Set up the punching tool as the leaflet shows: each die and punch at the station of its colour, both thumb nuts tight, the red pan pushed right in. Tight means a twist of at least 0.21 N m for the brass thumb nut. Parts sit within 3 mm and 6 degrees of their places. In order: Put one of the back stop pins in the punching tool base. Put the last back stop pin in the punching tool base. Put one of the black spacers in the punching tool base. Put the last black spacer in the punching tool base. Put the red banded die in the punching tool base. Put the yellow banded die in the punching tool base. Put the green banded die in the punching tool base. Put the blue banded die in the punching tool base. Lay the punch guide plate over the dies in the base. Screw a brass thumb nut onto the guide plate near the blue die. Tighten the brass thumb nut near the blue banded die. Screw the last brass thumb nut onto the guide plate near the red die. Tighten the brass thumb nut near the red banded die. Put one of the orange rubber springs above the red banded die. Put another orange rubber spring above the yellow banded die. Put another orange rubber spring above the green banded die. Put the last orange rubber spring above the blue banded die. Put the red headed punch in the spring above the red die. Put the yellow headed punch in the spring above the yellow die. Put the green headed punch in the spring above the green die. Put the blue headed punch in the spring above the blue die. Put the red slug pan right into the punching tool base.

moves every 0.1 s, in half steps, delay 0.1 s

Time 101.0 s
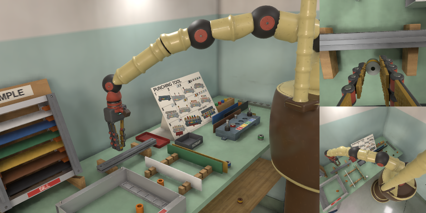C519 R443641549499600500433499426026e538528534

R572438530499480498500
R593470539499474498500
R605490542499470498500
R605494542499468498500
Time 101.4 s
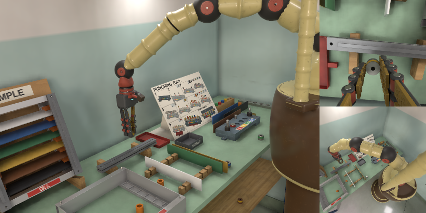C519 R459630556499600500445499416026e545504537

R602496541501470498500
R602496541501470498500
R603494543499470498500
R605494542500470500500
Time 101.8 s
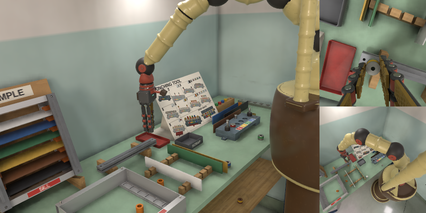C519 R480630566499600500466500406026e554490542

R605496542500470500500
R603496543501470498500
R603496543501470498500
R600496541499470498500
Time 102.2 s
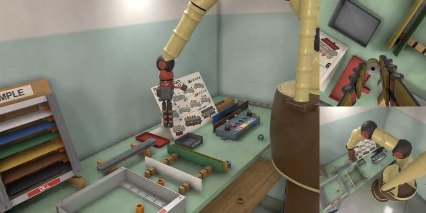C519 R502630575499600500488500401026e564481549

R600496541499470498500
R602496541502470499500
R602496541502470499500
R602496541499468498500
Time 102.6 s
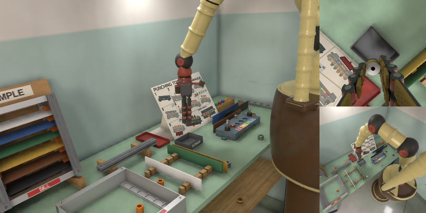C519 R524630584499600500511500401026e575474555

R601494543499468498500
R601496543502470499500
R600496541502472499500
R602496541501470498500
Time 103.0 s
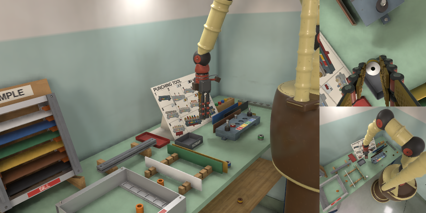C519 R545630594499600500534500406026e585470562

R601496543501470498500
R601496543500470500500
R601496543500470500500
R601496543502470499500
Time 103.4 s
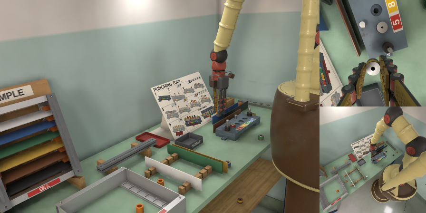C519 R566630603499600500554500416026e597467569

R600502541501470498500
R595512539501472498500
R572536528501480498500
R544556519502488499500
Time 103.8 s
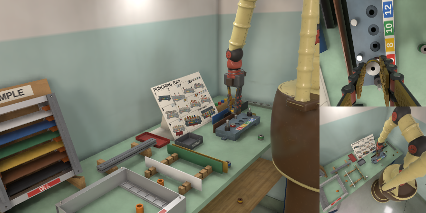C519 R587633612499600500571500429026e608466576

R519556509501494498500
R507542502
R501524498
R499514498501500502500
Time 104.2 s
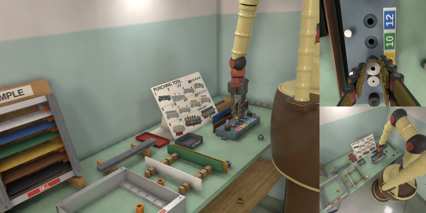C519 R591644614501600500573499432026e608475583

R502508499
R504506499
R502502499
R502500499
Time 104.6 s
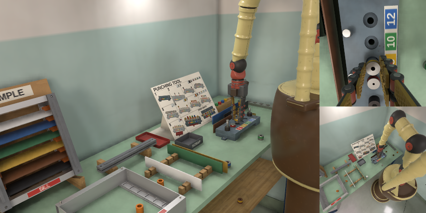C519 R591646614500600500573500432026e608477585

hold
hold
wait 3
R500498500
hold
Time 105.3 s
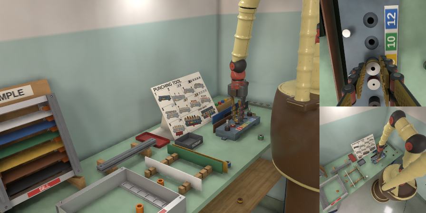C519 R591646614500600500573500432026e607478585

hold
hold
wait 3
R502502499
R504508499
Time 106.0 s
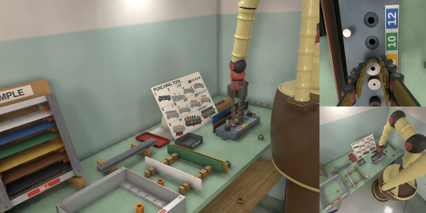C519 R590647614500600500573500432026e607478585

R504510499
R504510499
R502508499
R501508498
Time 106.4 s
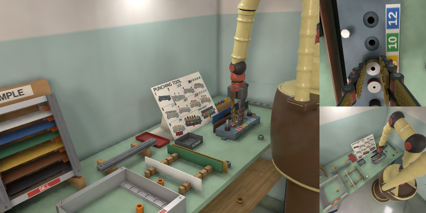C519 R591649614500600500573500432026e607480586

R501504498
hold
R504498499
hold
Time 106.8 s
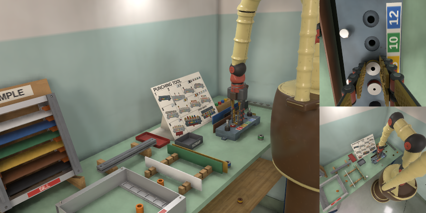C519 R590651614500600500573500432026e606481587

R504498499500500500516
hold
hold
hold
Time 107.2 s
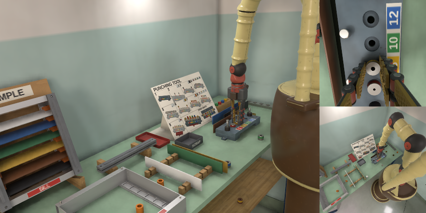C519 R591651614500600500573500432026e606481587

hold
hold
hold
hold
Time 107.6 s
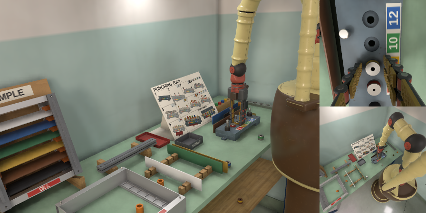C519 R591651614500600500573500432042e606481587

R502474499
R505448497
R514424484
R528418464
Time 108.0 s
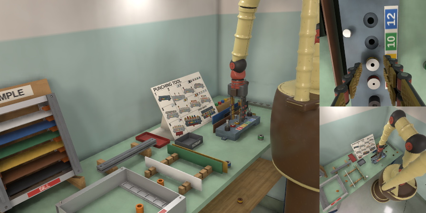C519 R591644613500600500573500432042e608477584

R544436441
R560466422
R567488412
R568498413
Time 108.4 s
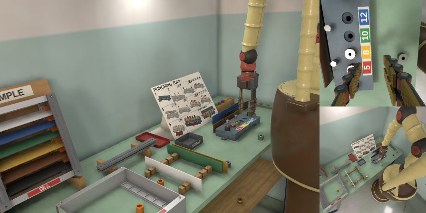C519 R601633599500600500573501432042e615464574

R562512423
R549524437
R529534461
R511536487
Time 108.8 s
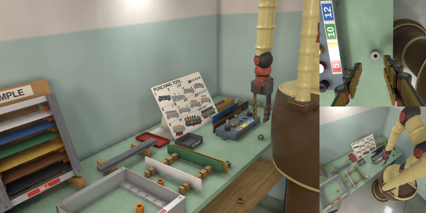C519 R612637584500600500573500432043e619464571

R503528497
R502514499
R503504497
hold
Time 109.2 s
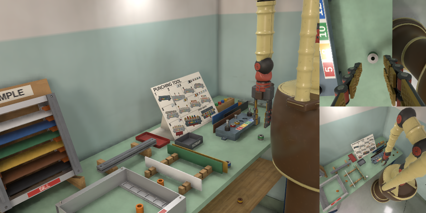C519 R613643584500600500573500432042e618469575

hold
hold
hold
hold
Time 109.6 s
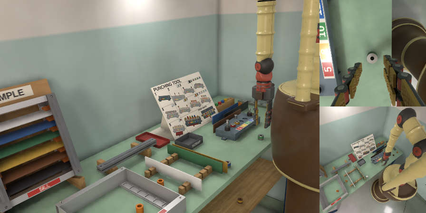C519 R613643584500600500573500432043e618470575

R502514499
R500530500e483534529
R499546498e477548539
R501550502e476552544
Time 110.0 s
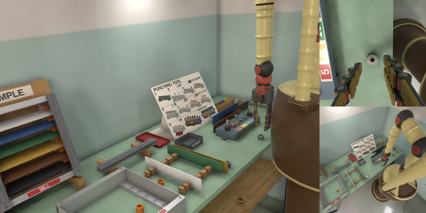C519 R613647584500600500573500432043e616473577

R504546499e479550537
R502534499e485538529
R503524495e490528517
R503512497
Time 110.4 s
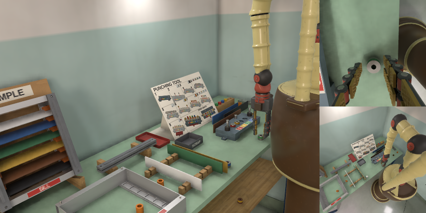C519 R612657584500600499573500432043e612483585

R504504499
hold
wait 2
R502498499500500500460
R502498499500500500460
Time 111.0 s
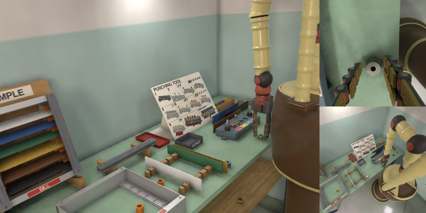C519 R612659584500600500573500432042e612485586

R502496499500500500460
hold
hold
R501498498500500500460
hold
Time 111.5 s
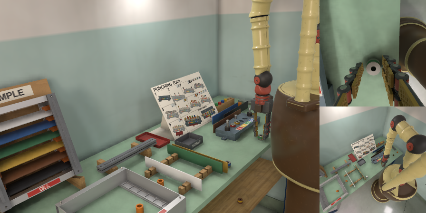C519 R612659584500600500573500432033e612485586

hold
hold
hold
hold
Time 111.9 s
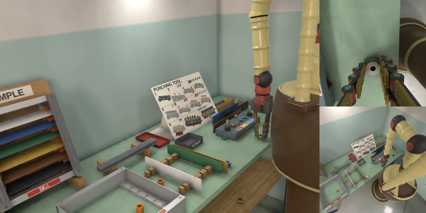C519 R612659584500600500574500432026e611485586

hold
R504476499
R504450499
R502422499
R501406502
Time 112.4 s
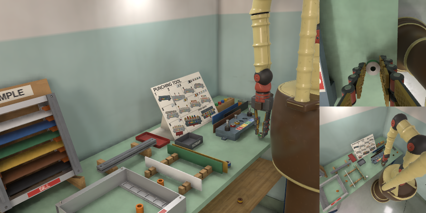C519 R612654584500600500573500432026e613480584

R496400516
R488410534
R476440564e510458491
R468470587e496490522
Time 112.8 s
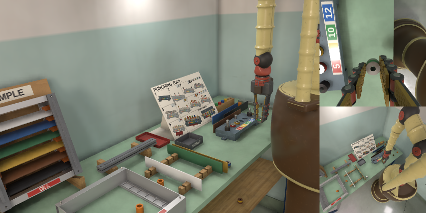C519 R611634587500600501573500432026e619462572

R463490601
R463498601
R466504596502500501500
R469514587
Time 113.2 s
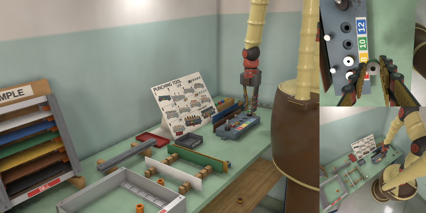C519 R603631608501600499573499432026e617462578

R479536561
R488554534
R497552513
R501536502
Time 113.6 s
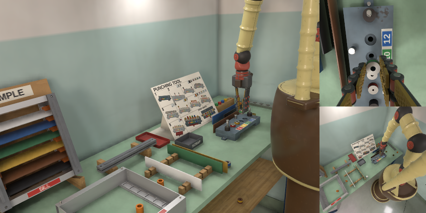C519 R598639622501600499573499432026e614472588

R503522497
R503514497
R502508499
R502504499
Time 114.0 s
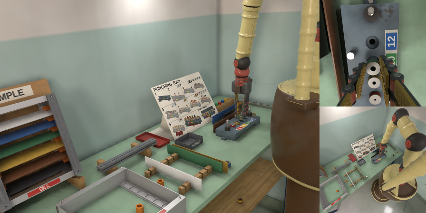C519 R598645622500600500573500432026e613477591

hold
R503500497
R503498497
hold
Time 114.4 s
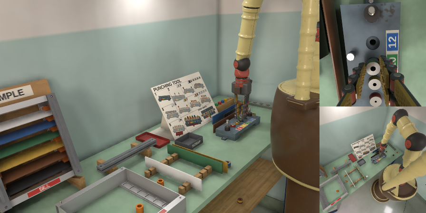C519 R598647622500600500573500432026e612478591

hold
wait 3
R502502499
R504506499
R503508497
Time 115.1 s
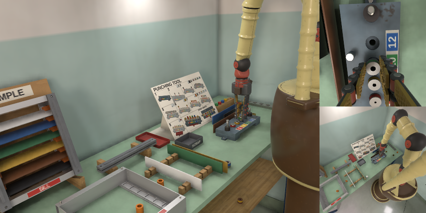C519 R598647622500600500573500432026e612478591

R502508499
R502508499
R502508499
R502504499
